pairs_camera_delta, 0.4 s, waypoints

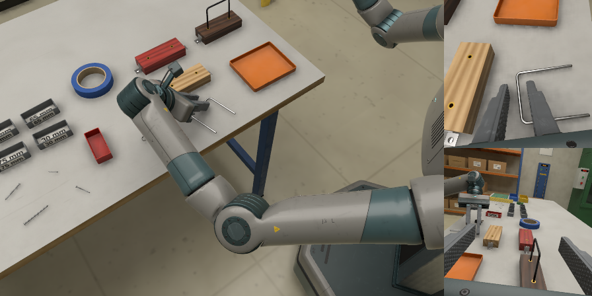R 113 -477 1093, -82 52 -24, -57 -69 45, 128. L -61 -123 1048, 45 -7 89, 77 53 -34, 27. Camera 838, -1 -53 -85

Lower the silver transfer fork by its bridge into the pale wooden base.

R: position x=-1 y=+0 z=+0 | L: position x=+0 y=+1 z=+2 rotation rx=+0.0 ry=-0.1 rz=+0.1 grip=-27
